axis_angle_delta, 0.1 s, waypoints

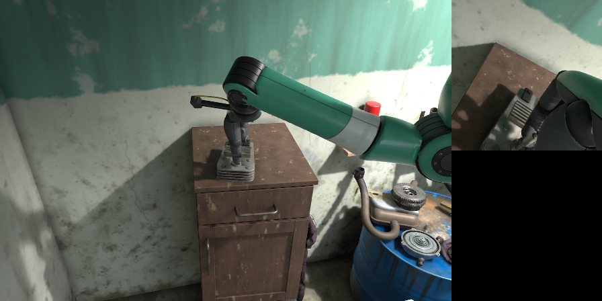R 406 341 857, 1 0 -100, 95 -32 0, 5, tips 19 40 153, 24 76 155, 9 54 80. Camera -306 542 1297, 84 -20 -50, -24 -97 0

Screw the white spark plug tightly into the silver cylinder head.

position: 0.0 0.0 0.0; rotation: -0.22 0.24 0.94 0.8; gripper: 0.6; thumb: 0.0 -0.2 -0.1; index: 0.0 0.1 -0.1; middle: 0.0 0.1 0.0
